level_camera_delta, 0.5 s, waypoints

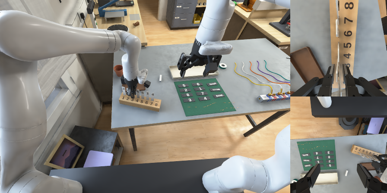R 196 365 396, 0 100 0, -100 0 -6, 85. L -67 587 475, 0 100 0, -25 0 -97, 20. Camera 659, 0 79 61, 100 0 0

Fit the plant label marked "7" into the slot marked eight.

R500500500 L500500500500500500480
